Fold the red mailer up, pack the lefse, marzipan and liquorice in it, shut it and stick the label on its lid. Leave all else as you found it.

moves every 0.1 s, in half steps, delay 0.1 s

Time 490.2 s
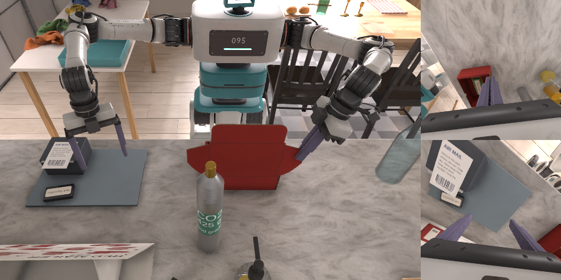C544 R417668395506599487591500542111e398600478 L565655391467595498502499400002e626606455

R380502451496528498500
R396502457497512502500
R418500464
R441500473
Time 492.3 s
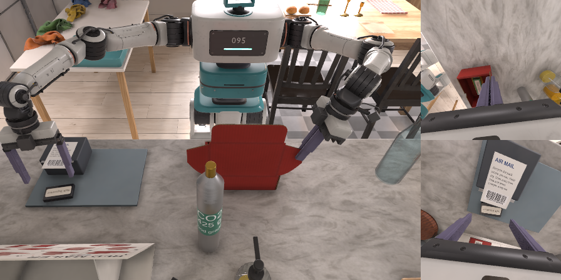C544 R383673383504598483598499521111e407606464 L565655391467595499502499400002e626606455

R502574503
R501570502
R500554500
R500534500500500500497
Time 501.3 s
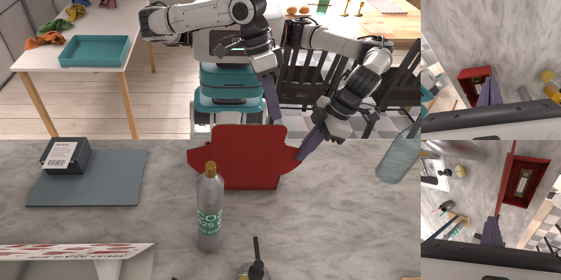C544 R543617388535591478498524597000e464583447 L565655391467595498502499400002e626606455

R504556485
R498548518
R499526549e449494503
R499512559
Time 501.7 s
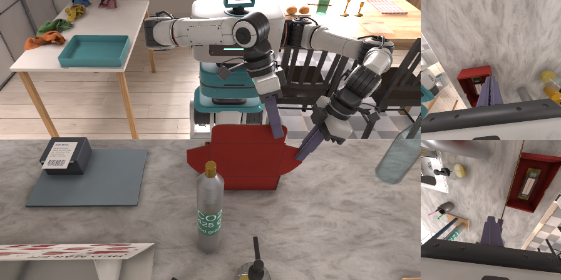C544 R544627385535591477498525597000e464588444 L565655391467595499501499400002e626606455

R501510555
R500520550
R502530549
R501544540
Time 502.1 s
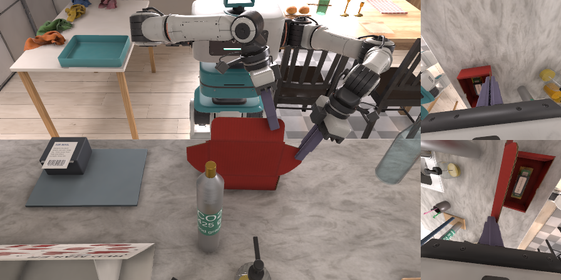C544 R544630396535590475499527596000e455586446 L564655391467595497500497400002e626606455

R501550531
R501552519
R498548508
R499534503
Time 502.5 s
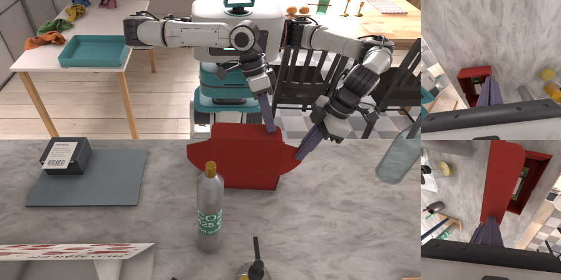C544 R544639402535590475499527596000e451589445 L564655391467595498500497400002e626606455

hold
hold
R499516498
hold
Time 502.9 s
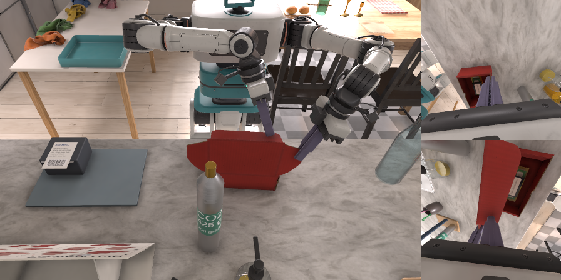C544 R544642402535590476499526596000e451590445 L564655391467595498501498400002e626606455

R494490502
R483454507
R460414508
R435394508
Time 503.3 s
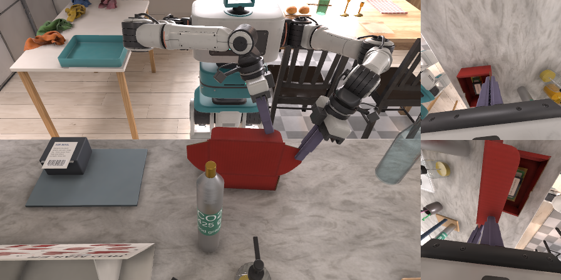C544 R543639403535591477498526597000e450589445 L565655391468595498501499400002e626606455

R401426497506500501500
R372470482510500501540
R357498474513500501540e420518525
R356506472514500503540
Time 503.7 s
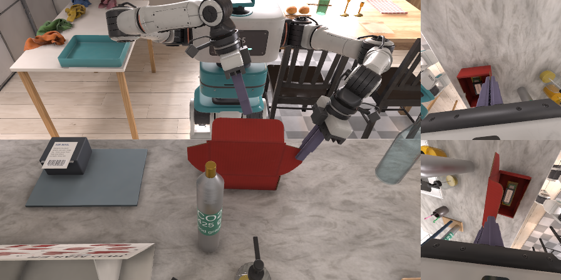C544 R522623402535592480499522597000e437586451 L565655391468595498502499400002e626606455

R363518472516500502540
R373538470516500502540
R404566468514500503523
R438586469512500504500
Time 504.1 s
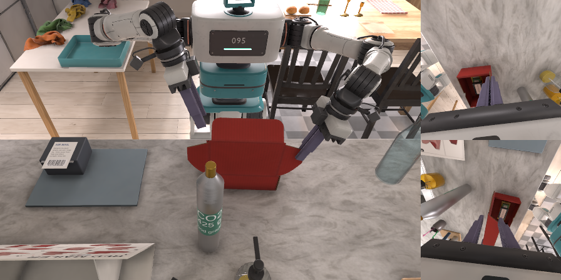C544 R492627396535593490498511599050e423593455 L565655391468595498502499400002e626606455

R463580474509500503500
R476560482
R489532491501500502500
hold
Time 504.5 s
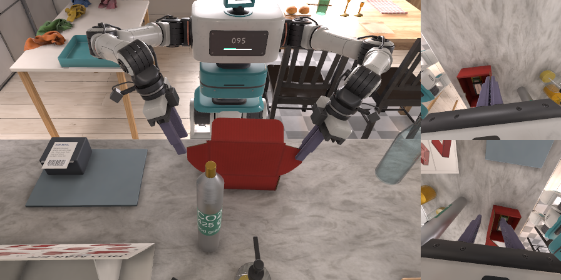C544 R482644390533594497498504600055e421601454 L565655391468595499501499400002e626606455

R502500499
hold
R500502500
R507510503500502500500
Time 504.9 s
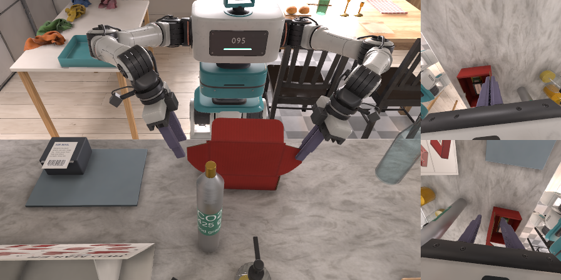C544 R482645390533594497498504600055e421601453 L565655391468595499502499400002e626606455

R515520504
R524532508500504500500
R530540509e499508498
R524536508500504500500
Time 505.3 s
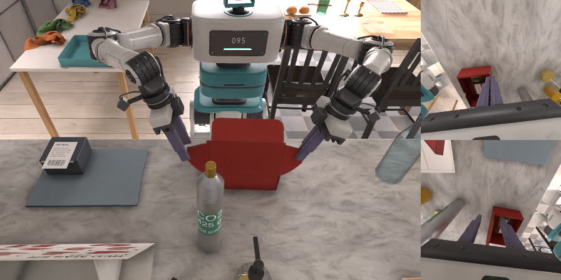C544 R486650391533594496500504600055e421603453 L565655391468595499502499400002e626606455

R517524503500502500460
R508510502499500498460
R503502501499500498460
hold
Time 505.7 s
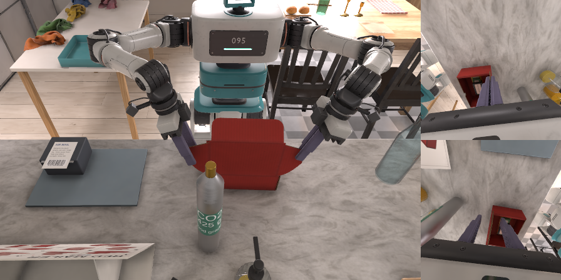C544 R489655392533594495501504600055e421604453 L565655391468595499502499400002e626606455

R500500500500500500460
R500500500500500500468
hold
hold
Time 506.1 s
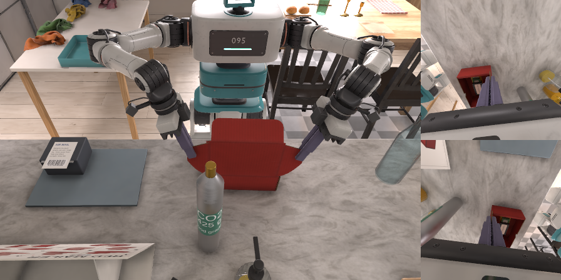C544 R488655392533594496501504600002e420604453 L565655391468595497501498400002e626606455

R502500499498504501500 L499500503503498501500
R502500503500520500500 L500500507503484501500
R502500511503538501500 L497500514503468501500
R507500517502560499500 L493502519500446500500
